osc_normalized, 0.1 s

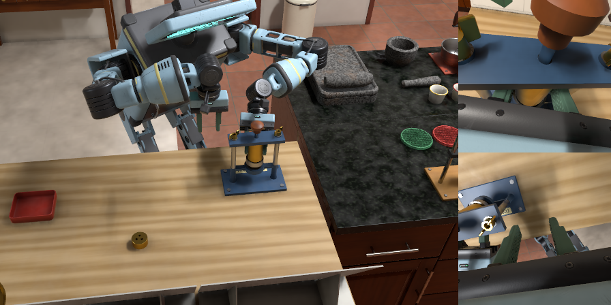R 485 -134 243, 0 -1 -100, -48 -88 1, 44. L 571 -13 147, 66 -56 -50, -65 -76 -1, 47. Base. Camera 1491 -806 1240, -59 44 -67, 59 81 2

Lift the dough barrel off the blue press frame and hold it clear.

[0.000, 0.000, 0.000, 0.000, 0.000, 0.000, 0.20, 0.000, 0.000, 0.000, 0.000, 0.000, 0.000, 0.33, 0.000, 0.000, 0.000]
